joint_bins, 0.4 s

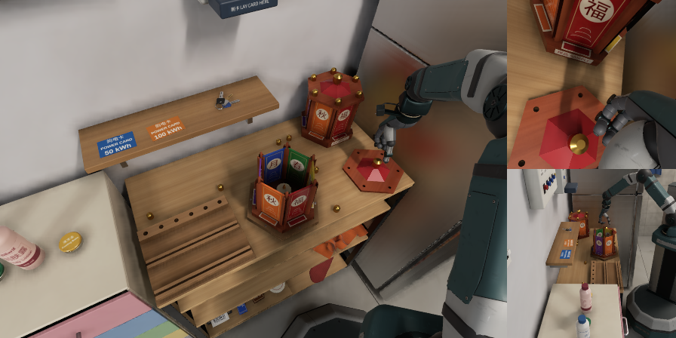R joints 91 41 88 47 -7, 65 -536 86, -6 53 -85, 8 -84 -53, 32, tips 15 25 125, 23 71 98, 5 73 103. Torso joints 576. Base. Camera 317 54 730, 13 -58 -80, -98 -20 -1

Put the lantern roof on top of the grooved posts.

127 136 129 119 129 86 128 128 128 128 128 128 128 128 128 128 128 128 128
